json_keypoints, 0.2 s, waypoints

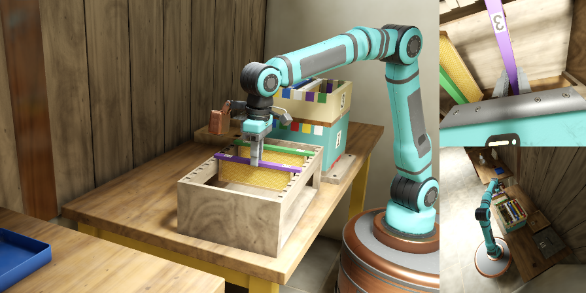R 666 476 157, 0 0 -100, 33 95 0, 19. Camera 673 1708 609, 7 -94 -32, -100 -9 3
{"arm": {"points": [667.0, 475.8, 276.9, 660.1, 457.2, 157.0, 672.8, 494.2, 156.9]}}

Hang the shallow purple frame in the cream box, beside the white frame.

{"arm": {"points": [666.5, 475.9, 314.2, 662.8, 466.5, 194.2, 669.4, 485.6, 194.2]}}
